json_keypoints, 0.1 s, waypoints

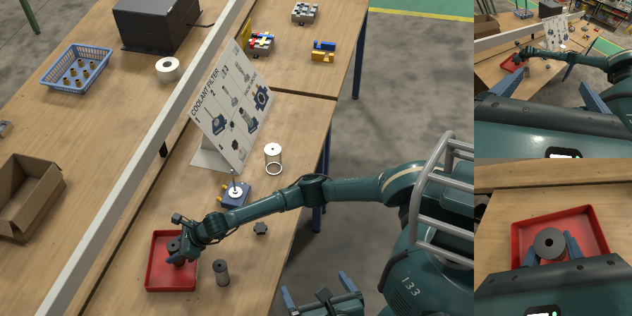R 724 -219 59, 73 1 -68, 1 -100 0, 41. L 318 82 435, 28 -85 -44, -96 -29 -3, 110. Base. Camera 355 577 1390, 11 -66 -75, -99 -6 -9
{"right": {"points": [636.4, -220.0, 140.7, 723.7, -188.6, 58.7, 724.3, -249.9, 58.7]}, "left": {"points": [285.3, 184.5, 487.7, 256.3, 62.8, 433.2, 380.5, 101.1, 436.7]}, "base": [0.0, 0.0, 0.000]}

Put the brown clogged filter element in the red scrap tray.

{"right": {"points": [636.8, -221.6, 129.7, 724.3, -194.2, 47.7, 724.6, -247.7, 47.7]}, "left": {"points": [285.3, 184.6, 487.4, 256.3, 62.9, 432.9, 380.5, 101.1, 436.3]}, "base": [-0.6, 0.1, 0.000]}
